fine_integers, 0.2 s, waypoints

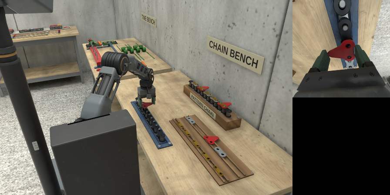R 424 -387 80, 0 0 -100, 5 100 0, 72. Base. Camera -707 47 770, 82 -31 -47, -38 -93 -4
42414,-38741,7977,-826,-31398,-8,7151,0,0,0

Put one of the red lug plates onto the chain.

42419,-38725,7301,-819,-31389,59,6141,5,0,10
